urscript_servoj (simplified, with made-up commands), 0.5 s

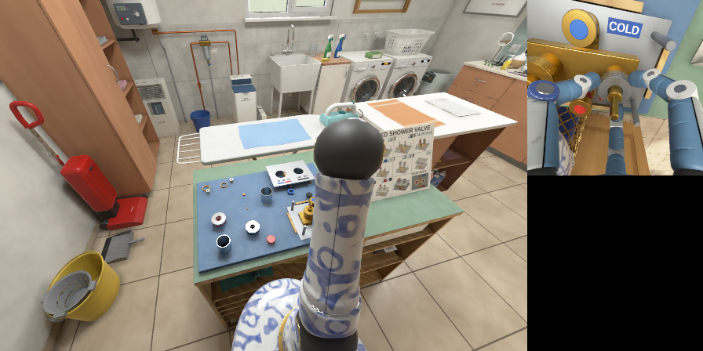R joints 11 24 -29 108 15 52 63, 414 -242 84, 0 1 -100, -35 -94 -1, 38, tips 0 -27 146, 24 12 146, -22 15 146. Torso joints 506. Base. Camera 21 130 685, 71 -18 -68, -25 -97 0
servoj([0.1973, 0.4178, -0.4975, 1.8896, 0.2563, 0.9022, 1.1057])
rq_move(187)
set_thumb([0.000, -0.027, 0.146])
set_index([0.024, 0.012, 0.146])
set_middle([-0.022, 0.015, 0.146])
set_torso([0.506])
set_base([0.000, 0.000, 0.0000])

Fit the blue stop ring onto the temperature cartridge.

servoj([0.0948, 0.4070, -0.4963, 1.7350, 0.2208, 1.0648, 1.2798])
rq_move(170)
set_thumb([0.000, -0.031, 0.146])
set_index([0.027, 0.015, 0.146])
set_middle([-0.026, 0.017, 0.146])
set_base([0.000, 0.000, -0.0001])
